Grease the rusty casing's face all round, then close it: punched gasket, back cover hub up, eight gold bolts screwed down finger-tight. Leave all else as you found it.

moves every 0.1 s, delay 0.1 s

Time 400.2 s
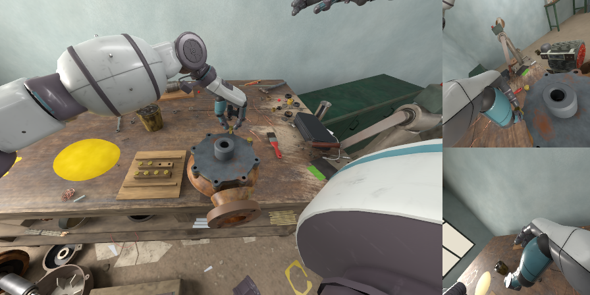C548 R572511419412538471469502595084t521506653i530610655m506610655e621453306 L508584358505600500400505496002t522458653i524426654m509444579e399537285 E462548

hold
hold
L500504500
L500508500
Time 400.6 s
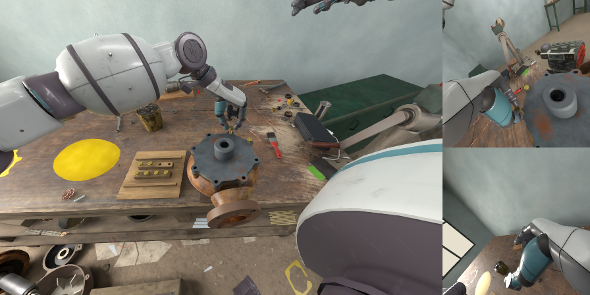C548 R572511419412538471469502595084t521506653i530610655m506610655e621453306 L508584358505600501400505496002t522458653i524426654m509444579e399538285 E462548

L500510500
L500507500
L500504500
hold
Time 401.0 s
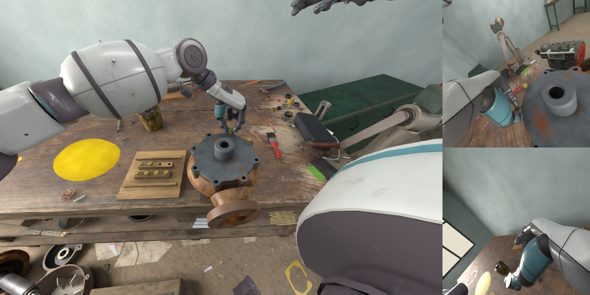C548 R572511419412538471469502595084t521506653i530610655m506610655e621453306 L508587358505600501400505496003t522459653i524427654m509444579e399540284 E462548

Lt503486496i501510497
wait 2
Lt502493498i501505498
Lt500501500i500501500
Li500499500
hold
Lt501500500i500499500
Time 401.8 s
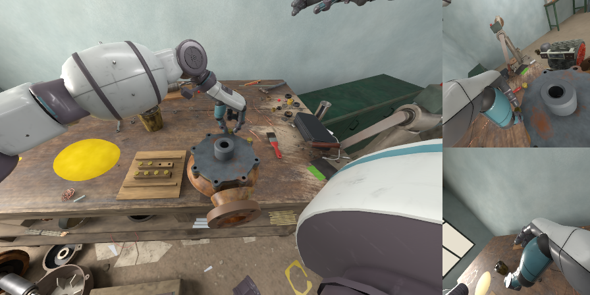C548 R572511419412538471469502595084t521506653i530610655m506610655e621453306 L508588358505600501400505496006t521461654i524425654m509444579e399540284 E462548

Li500498500
Lt500504500i499496500
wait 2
Li500499500m500499504
L500498500i500498500m500500506
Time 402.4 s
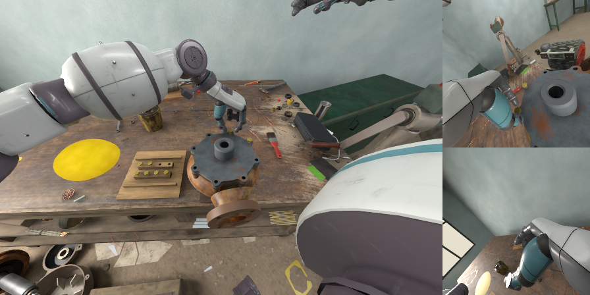C548 R572511419412538471469502595084t521506653i530610655m506610655e621453306 L508588358505600501400505496012t521465654i523421654m509444579e399540285 E462548

L500496500m500504507
L500490500m500501508
L500484500m499499505
L496481500m499498505
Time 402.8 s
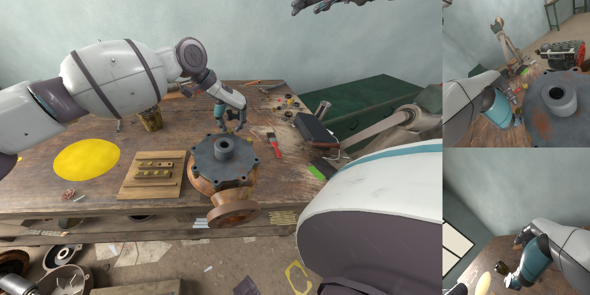C548 R572511419412538471469502595084t521506653i530610655m506610655e621453306 L508585358505600501400505496012t521465653i523419654m509446588e399538285 E462548

L489485499e494490495
L475493497m500500502
L459500495m500501502
L447505494e470507475
